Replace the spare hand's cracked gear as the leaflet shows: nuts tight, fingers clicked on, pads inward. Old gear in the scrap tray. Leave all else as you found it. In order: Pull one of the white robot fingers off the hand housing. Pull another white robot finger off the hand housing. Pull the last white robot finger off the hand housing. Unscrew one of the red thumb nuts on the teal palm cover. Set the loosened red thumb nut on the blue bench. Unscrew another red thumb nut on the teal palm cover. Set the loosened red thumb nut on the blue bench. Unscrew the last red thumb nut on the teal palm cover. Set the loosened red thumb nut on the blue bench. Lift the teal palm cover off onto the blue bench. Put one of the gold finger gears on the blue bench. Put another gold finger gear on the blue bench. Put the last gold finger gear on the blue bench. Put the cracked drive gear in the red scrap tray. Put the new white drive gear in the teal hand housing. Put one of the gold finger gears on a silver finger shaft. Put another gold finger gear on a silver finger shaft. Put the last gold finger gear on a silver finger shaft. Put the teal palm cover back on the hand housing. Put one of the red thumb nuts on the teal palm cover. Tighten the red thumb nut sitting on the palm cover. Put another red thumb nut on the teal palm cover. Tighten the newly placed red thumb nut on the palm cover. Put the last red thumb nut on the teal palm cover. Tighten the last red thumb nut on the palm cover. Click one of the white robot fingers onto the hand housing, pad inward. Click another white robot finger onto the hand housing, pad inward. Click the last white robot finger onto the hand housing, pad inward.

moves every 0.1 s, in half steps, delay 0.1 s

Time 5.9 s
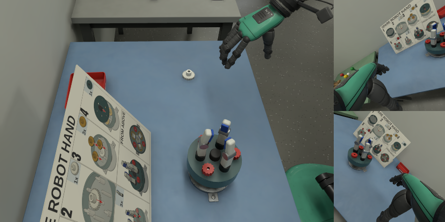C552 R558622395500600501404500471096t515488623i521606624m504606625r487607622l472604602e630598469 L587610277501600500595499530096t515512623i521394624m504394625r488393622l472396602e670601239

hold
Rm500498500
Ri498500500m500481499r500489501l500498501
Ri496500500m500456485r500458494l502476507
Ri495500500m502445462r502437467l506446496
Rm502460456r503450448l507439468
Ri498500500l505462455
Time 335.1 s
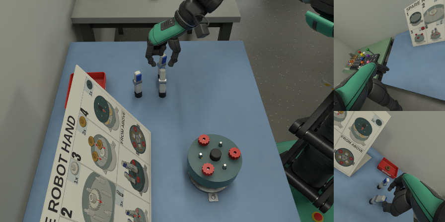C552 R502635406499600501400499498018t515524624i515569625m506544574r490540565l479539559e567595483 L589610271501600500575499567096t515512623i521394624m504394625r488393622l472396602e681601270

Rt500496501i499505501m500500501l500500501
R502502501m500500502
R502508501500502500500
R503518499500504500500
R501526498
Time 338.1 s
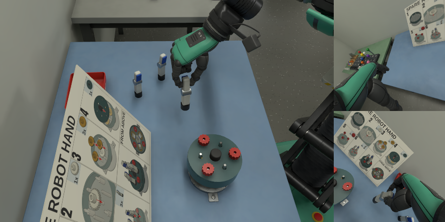C552 R519621372498600501404498474003t515535624i516561625m507544564r491540557l479541552e551586466 L589610271501600500575499567096t515512623i521394624m504394625r488393622l472396602e681600270

R552456396500478500500
R552456396500478500500
R552462396499478502500r500502499
R552480396497478501500e488468410
R548502403497480501500
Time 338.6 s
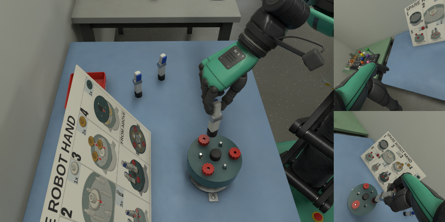C552 R531611346496600501410497457003t515535624i516561625m507545562r490542556l478542551e542576441 L589610271501600500575499567096t515512623i521394624m504394625r488393622l472396602e681600270

R531526435499486502500
R516538470499492502500
R505530491
R500510500498500499500
R501500503498500499500
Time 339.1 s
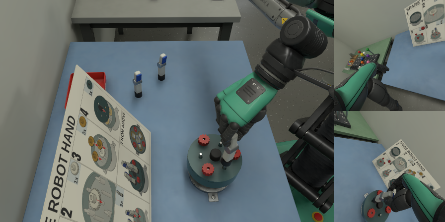C552 R539617331496600500415496447003t515535624i516561625m507545562r490543556l478542551e541575428 L589610271501600500575499567096t515512623i521394624m504394625r488393622l472396602e681601270

hold
R500500500
R500504500497502501500
R501508503496502502500
R501516503
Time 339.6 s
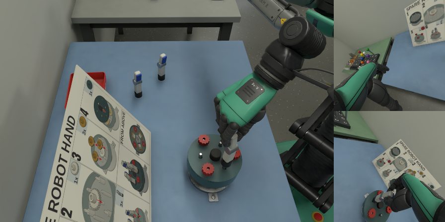C552 R539618331496600499415495448003t515535624i516561625m507545562r490543556l478542551e541575429 L589610271501600500575499567096t515512623i521394624m504394625r488393622l472396602e681601270

R499522502
R500526500
R502526501
R502516501
hold
